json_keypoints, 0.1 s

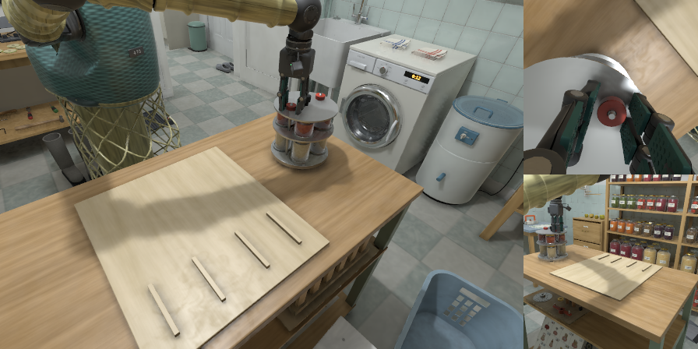R 833 38 200, 0 0 -100, -98 -22 0, 36. Base. Camera 1171 -624 565, -41 64 -65, 82 57 3
{"arm": {"points": [833.2, 37.6, 320.1, 860.7, 43.8, 200.2, 806.2, 31.6, 200.1]}, "base": [0.0, 0.0, 0.000]}

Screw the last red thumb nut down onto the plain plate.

{"arm": {"points": [833.1, 37.2, 320.7, 855.0, 55.2, 200.8, 811.6, 19.9, 200.6]}, "base": [0.1, 0.1, 0.000]}
